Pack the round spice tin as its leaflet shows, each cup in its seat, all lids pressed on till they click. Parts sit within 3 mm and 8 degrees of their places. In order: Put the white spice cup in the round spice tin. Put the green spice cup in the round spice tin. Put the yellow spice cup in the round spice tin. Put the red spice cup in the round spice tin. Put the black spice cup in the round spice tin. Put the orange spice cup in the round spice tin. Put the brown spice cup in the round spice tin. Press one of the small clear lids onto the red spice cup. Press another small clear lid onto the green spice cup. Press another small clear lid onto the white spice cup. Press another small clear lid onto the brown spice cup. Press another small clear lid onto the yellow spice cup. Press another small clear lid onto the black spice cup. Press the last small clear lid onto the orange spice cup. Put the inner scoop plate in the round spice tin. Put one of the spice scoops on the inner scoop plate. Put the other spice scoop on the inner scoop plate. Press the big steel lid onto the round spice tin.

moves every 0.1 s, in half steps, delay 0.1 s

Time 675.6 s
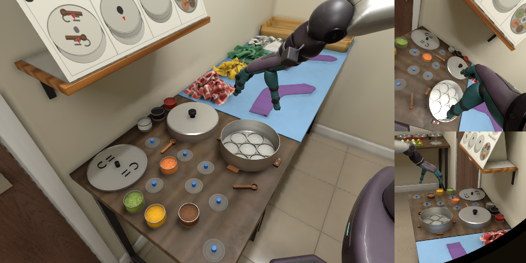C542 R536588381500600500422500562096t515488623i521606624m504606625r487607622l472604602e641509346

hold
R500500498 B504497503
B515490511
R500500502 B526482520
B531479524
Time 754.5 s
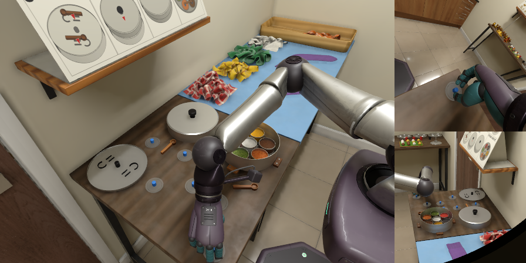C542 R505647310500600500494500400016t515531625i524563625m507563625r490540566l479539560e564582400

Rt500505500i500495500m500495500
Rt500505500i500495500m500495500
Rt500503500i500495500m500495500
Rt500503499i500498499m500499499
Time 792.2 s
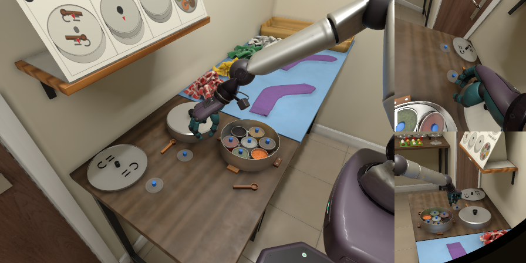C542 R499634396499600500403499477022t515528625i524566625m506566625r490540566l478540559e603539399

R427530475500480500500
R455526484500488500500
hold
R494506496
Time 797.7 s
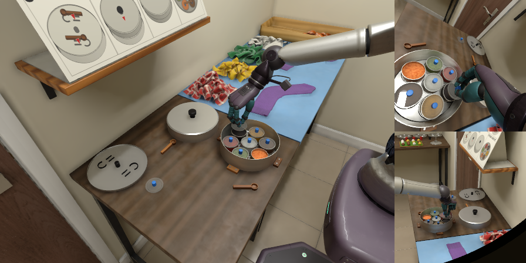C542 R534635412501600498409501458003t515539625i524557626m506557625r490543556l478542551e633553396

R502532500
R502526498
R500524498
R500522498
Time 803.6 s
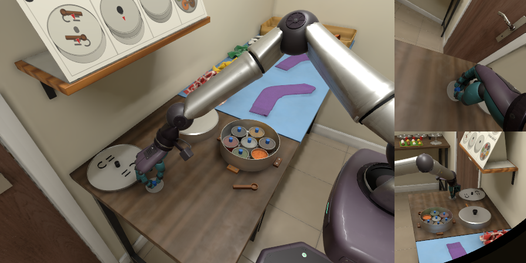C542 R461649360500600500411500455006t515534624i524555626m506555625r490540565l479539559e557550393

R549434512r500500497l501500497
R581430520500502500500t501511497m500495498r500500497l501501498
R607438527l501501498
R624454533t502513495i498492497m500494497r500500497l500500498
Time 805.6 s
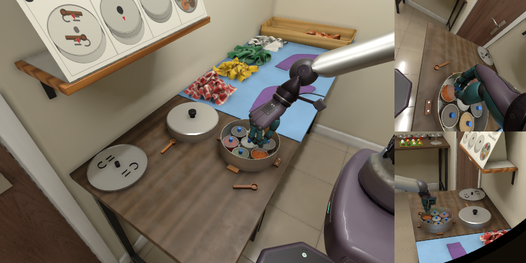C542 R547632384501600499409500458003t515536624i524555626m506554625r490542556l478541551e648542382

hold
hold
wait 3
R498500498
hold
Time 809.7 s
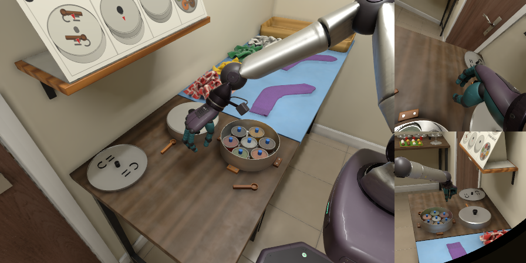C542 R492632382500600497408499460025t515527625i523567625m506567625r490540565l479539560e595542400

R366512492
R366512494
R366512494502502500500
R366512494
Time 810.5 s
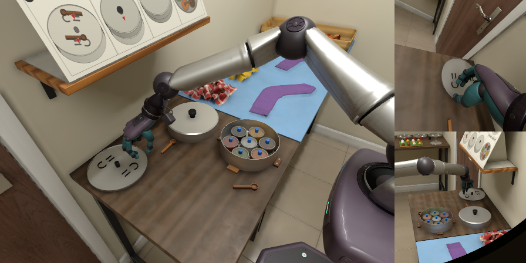C542 R445637380501600499407500462025t515527625i523567625m506567625r490540565l479539560e552556392

R390510497
R416506496502502502500
R444504498
R472502499
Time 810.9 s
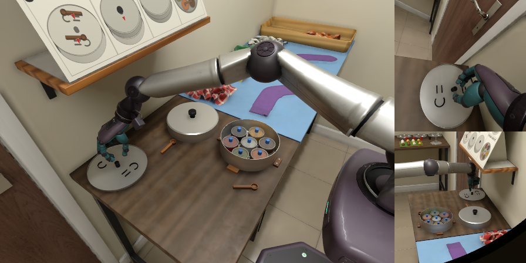C542 R428639379501600500407500463025t515527625i523567625m506567625r490540565l479539560e538565383

R490500500
hold
R502498500
hold
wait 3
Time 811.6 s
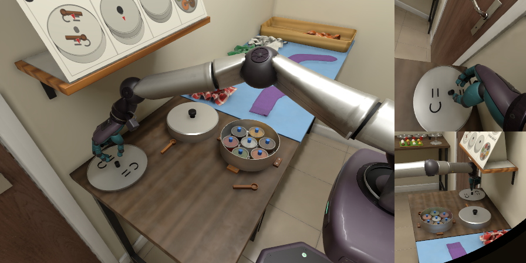C542 R427639379500600500407500463025t515527625i523567625m506567625r490540565l479539560e536566382

R504496502
hold
hold
R504498500
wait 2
R504514500
R504532500e496528500
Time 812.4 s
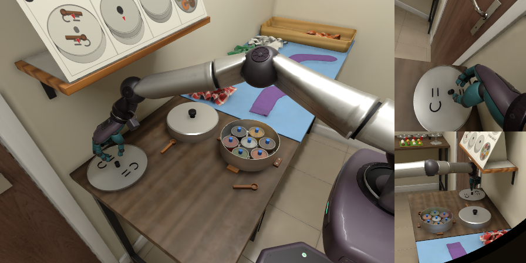C542 R427639379500600500407500463025t515527625i523567625m506567625r490540565l479539560e537566382

R504546500e494534498
R502546500t500506500i500495500m500495500e494534496
R502536500e496526496
R502526498t500506500i500495500m500495500e496520496
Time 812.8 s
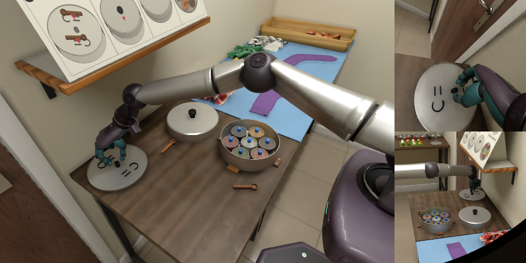C542 R427647379500600500407500463020t515530625i523564625m506565625r490540565l479539560e536571382

Rt500506500i500495500m500495500e498514498
R502506498t500501500i500495500m500495500
R502500500t500500499i500495500m500494500
Rt500504499i500499500m500499500
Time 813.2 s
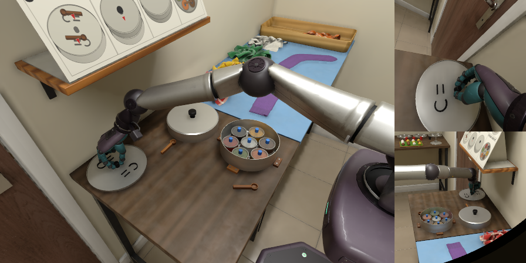C542 R427649379500600500407500463011t515533625i524559626m506559626r490540565l479539560e536573382

Rt501511497i500497498m500498498l500500499
Rt502517495i499495498m499496497r500500497l501500497
Rt502519494i498493497m499493496
Rt501517494i498492497r500500497l501501497
Rt501515495i498491497r500500497l501500497
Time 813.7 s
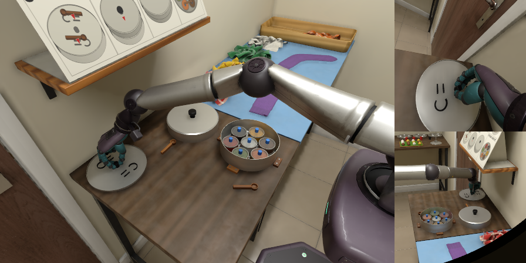C542 R427649379500600500407500463007t515537624i524559625m506558625r490540563l479539557e536573382

Rt502515495l500500498
Rr500500497l500500498
hold
R504490500r500501497l500501498
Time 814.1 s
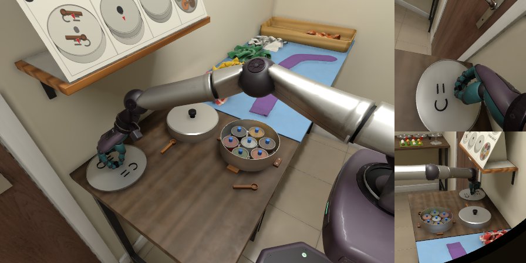C542 R427649379500600500407500463007t515536624i524559625m506558625r490540559l479540554e536573382

R508474500
R526454503
R556438508r499501499l500501498
R589434514
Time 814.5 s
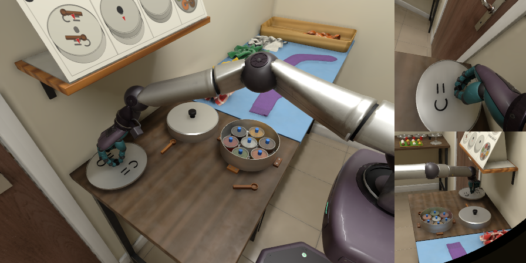C542 R429645379500600500407500463007t515537624i524559626m506558625r490540557l479541553e537570383

R613442519
R627452520r500502499
R633460520
R635464520e620444539
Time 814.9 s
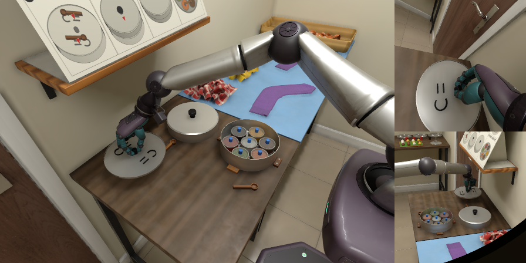C542 R448635383500600500407500463007t515537624i524559626m506558625r490542556l478541551e553556393

R635466518e621450531
R635468518e623456523
R635472520e623460515
R635476520e624466509
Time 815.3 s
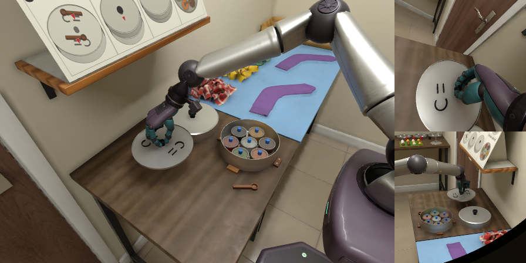C542 R473629387499600500407500463007t515537624i524559626m506558625r490543556l478541551e580544399

R635478520e626474503
R637482520e628480496
R637486520500500500500e630488490
R637490520e629494484
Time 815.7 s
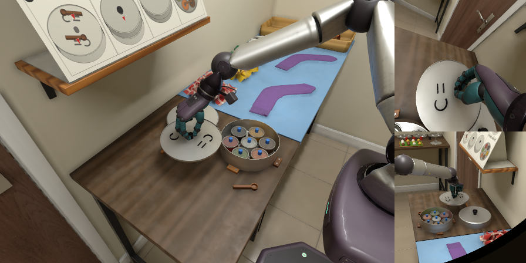C542 R494627390499600500407500463007t515537624i524559626m506558625r490543556l478541551e597540399

R637494520e629500476
R635496520t501515495i498490497m500494498e627506470
R637498518e626510462
R631500518e620512457
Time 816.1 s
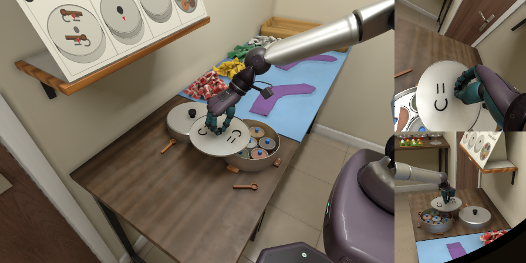C542 R520626395499600501407499464007t515537624i524559626m506558625r490543556l478541551e625540394

R623506517e610514453
R599510514e584518460
R568516507e555516474
R538514502e529512487
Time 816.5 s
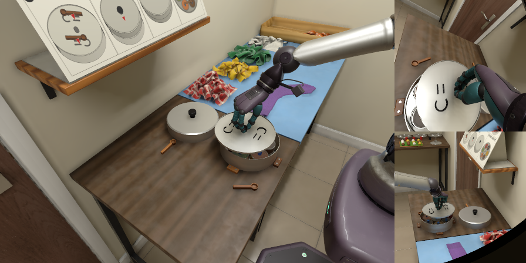C542 R538627397499600500407499464007t515536624i523559626m506558625r490543556l478541551e641543387

Re512506495
hold
R502500500
hold
hold
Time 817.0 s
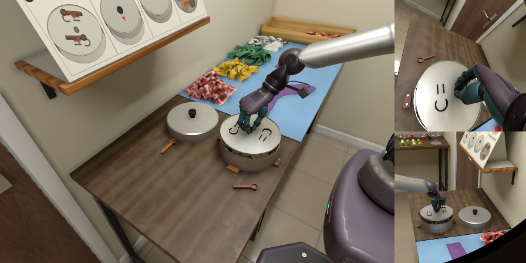C542 R540629398499600500407500463007t515536624i523559626m506558625r490543556l478541551e643544387

R500498498
hold
hold
R498498496
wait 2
Rt501514495i498490496
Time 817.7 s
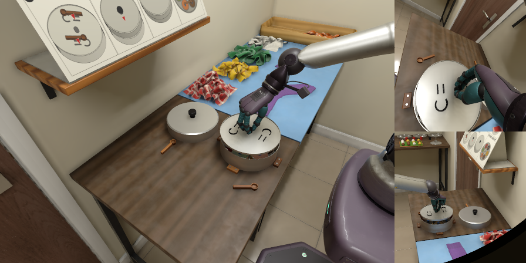C542 R540629397499600500407500463007t515536624i523559626m506558625r490543556l478541551e642543387

hold
hold
R504510500498500502500
R506518500496500504500
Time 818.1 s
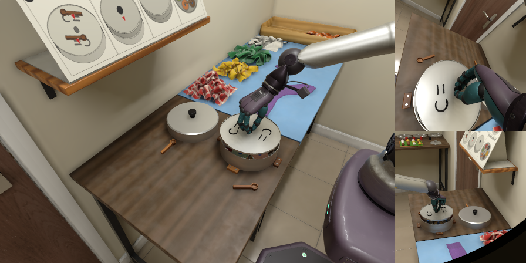C542 R540629397499600500407499463007t514536624i523559625m506558625r490543556l478541551e643544387

R506526500496500506500
R504524500
R502520498
R500514498
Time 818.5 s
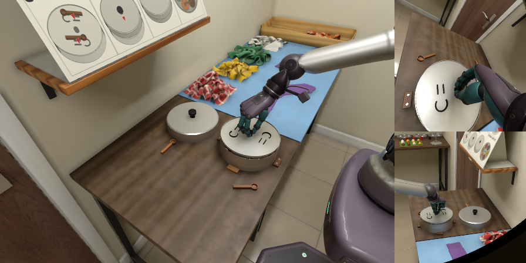C542 R541634398496600498407496463007t514536624i523559625m506558625r490543556l478541551e644548388

R500508498
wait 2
Rt502511497i499492497m500495498
Rt501504499i500497499m500498499
R500498498t500499500i500501500m500501500
R500494498t500497500i499503500m500503500
R500480496t500495500i500505500m500505500
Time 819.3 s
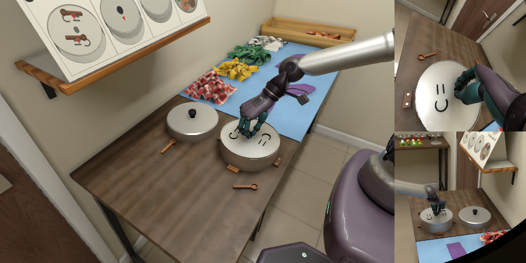C542 R541634398497600498407496463010t514535625i524560626m506559625r490543556l478541551e644549388

R500462494500498500500t500493500i500507500m500507500r500500503l500500503
R497442484500490500500t500495500i500504500m500505500r500499504l500499503
R495432472500480500500i500501500m500502500r500498507l501498506
R490444460502468500500t501500500r500499504l500499504
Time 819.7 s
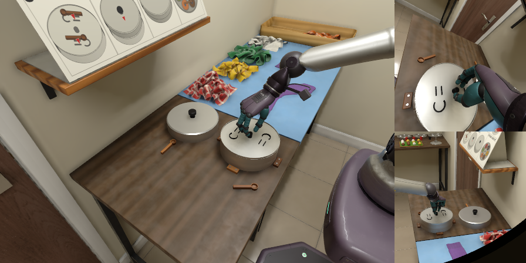C542 R540628396497600498408496461023t514528625i523566626m506566625r490542559l478541554e644545386

R490464450502460498500r500501503
R488486444502456498500r500500502l500500502e477518523
R485500443500454498500r500500502e473524529
R485512443500454500500
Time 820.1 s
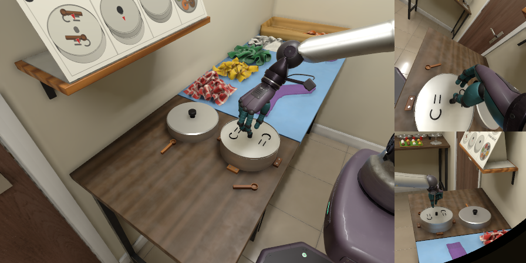C542 R539622390498600499418497443022t515528625i524565626m506566625r490542563l478540557e642545388

R485518443502452500500r500499501l501500501
R487522442502454500500r500499501
R487524442502454498500
R487524442500454498500
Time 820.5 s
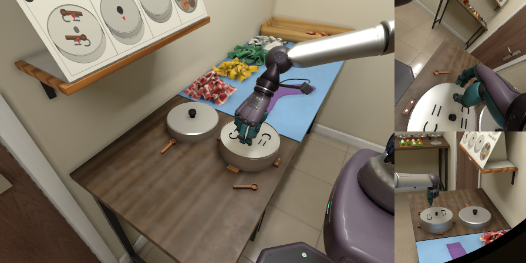C542 R536625379498600499439498421022t515528625i524565626m506566625r490540565l479540559e634550394

R487524442500454498500r500500501l500499501
R487524442502454500500
R487524442502454500500
R487526442502454500500e435524527
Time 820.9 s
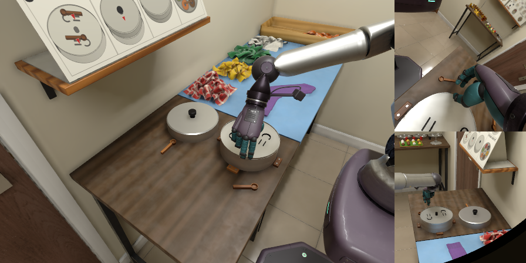C542 R534629369499600500463499407022t515528625i524565626m506566625r490540566l479539560e624553400

R488530444500454498500e429528527
R488542448500458498500e427532525
R490550454500462498500e433536523
R495552466500474500500
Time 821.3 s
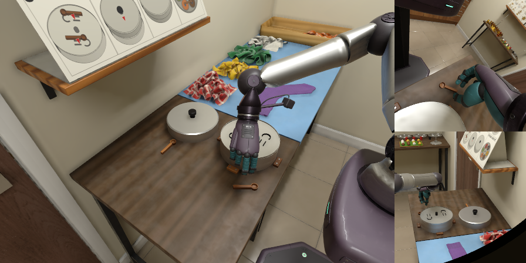C542 R532636360500600500489500401022t515528625i524565626m506566625r490540566l479539560e612558404

R497542480500486500500
R500526492
hold
hold
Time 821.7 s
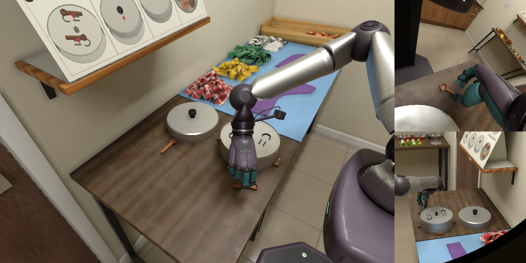C542 R531642357500600500498500400022t515528625i524565626m506566625r490540566l479539560e608562405

hold
R500512500
R500526500
R500538500500502500500
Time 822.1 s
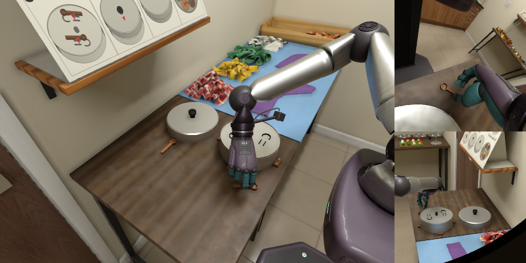C542 R531644357500600500498500400022t515528625i524565626m506566625r490540566l479539560e608563405

R500540498t500506500i500494500m501495500
R502532498
R502522498t500505500i500494500m500495500
R502512498t500505500i500494500m500495500
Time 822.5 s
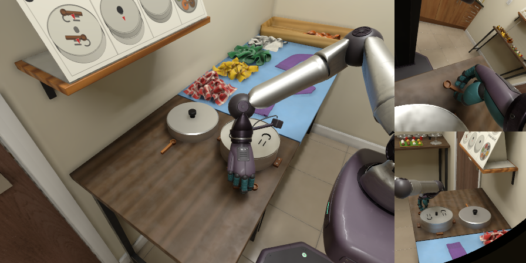C542 R531650357501600500497500400012t515533625i524560626m507561625r490540566l479539560e607565406

Rt500505500i500494500m500495500
Rt500503500m500495500
Rt500503499i499497499m500499499
Rt501508497i499496498m499498498r500500498l500501498
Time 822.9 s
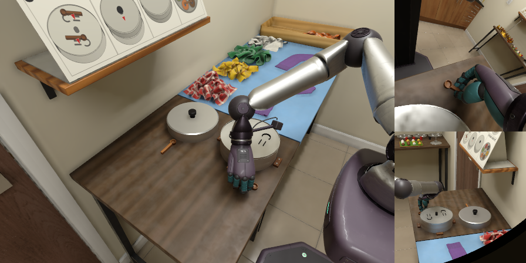C542 R531651357500600500497500400007t515535625i524556626m507557626r490540566l479539560e606566406

Rt501513495i499494497m499496497r500500497l501500497
Rt501513496r500500497l501500497
Rm500495498r500500497l501501497
Ri498493498r500500497l501500497
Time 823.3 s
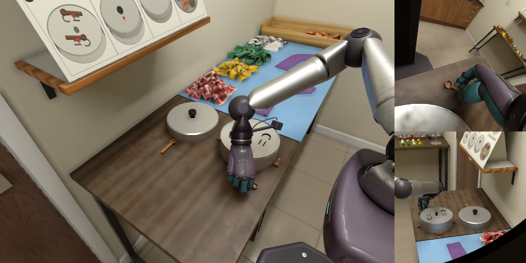C542 R531651357500600500497500400005t515536624i524556625m506557625r490540563l479539556e606566406

R500496498r500500497l500500498
R500480500r500500497l500500498
R500458500502502500500
R500424506502510500500r500501497l500501498e528462491
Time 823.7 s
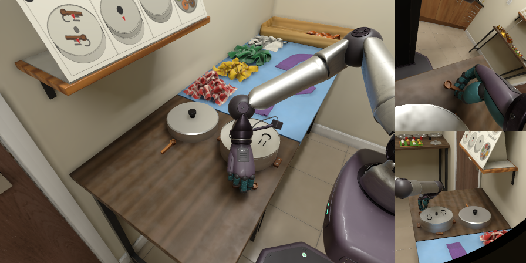C542 R531650357500600500497500400005t515536624i524556626m506557625r490540560l479540554e606566406

R501398514500520500500
R501398524500534502500
R501414532500542500500t502512496r499501499l500501499
R501438534500548500500
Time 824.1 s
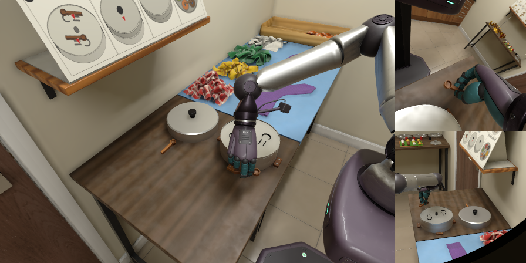C542 R531634360500600500484500401005t515536624i524556626m506557625r490541557l479540552e613557404

R502456538500548500500
R502470538500550500500r500501499l500501499
R502480536500550500500
R502486536500548502500
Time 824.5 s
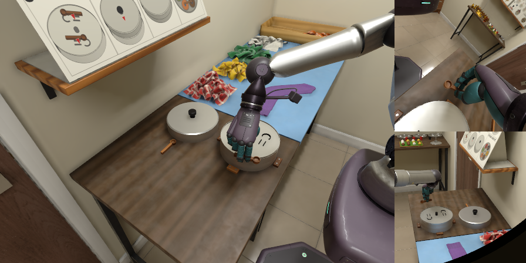C542 R531626367500600500456500410005t515536624i524556626m506557625r490542556l478542551e623550399

R502492536500548502500e541480476
R502496536500548502500e537480476
R500498536500550500500e531476477
R500500538502550500500
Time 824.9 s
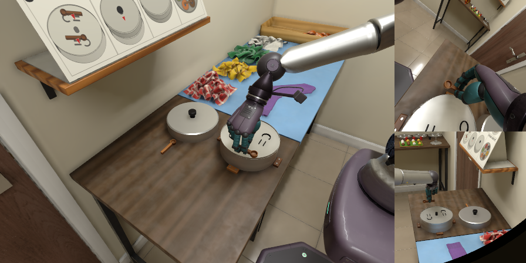C542 R531625374500600500429500429005t515536624i524556626m506557625r490542556l478542551e631545394

R500500536502550500500
R502500536502548500500
R502498536500548502500
R502498536500548502500
